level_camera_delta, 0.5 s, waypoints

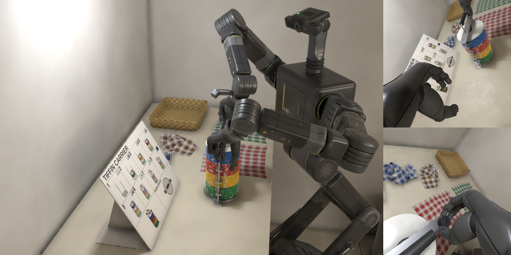R 135 690 1434, 0 100 0, -32 0 95, 18, tips 14 29 124, 24 63 125, 6 61 125, -10 43 56, -22 42 51. L 103 631 1051, 0 100 0, 48 0 -88, 45, tips 15 -17 124, 24 -76 126, 6 -77 125, -10 -40 66, -22 -39 60. Base. Camera 954, 0 44 90, 100 0 0

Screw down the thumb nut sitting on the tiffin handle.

R499500500500498500514t500494500i500507500m500510499r500499504l500499503 L500500500500499500501t500501499i500500500m501500500r500500500l500500500 B500500500
